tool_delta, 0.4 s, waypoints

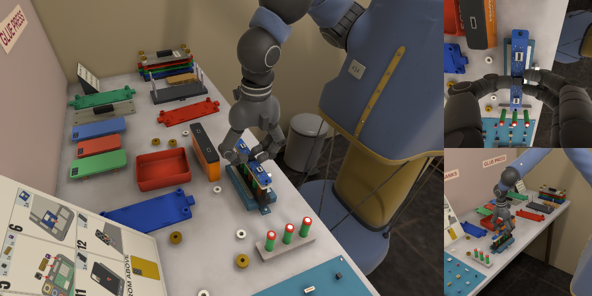R 60 432 449, 0 100 0, 93 0 36, 17, tips 0 -21 158, 15 18 160, -15 18 160. Camera 530, -2 66 75, 100 2 0

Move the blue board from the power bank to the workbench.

R499500486500500500485t500502499i500498499m500498499
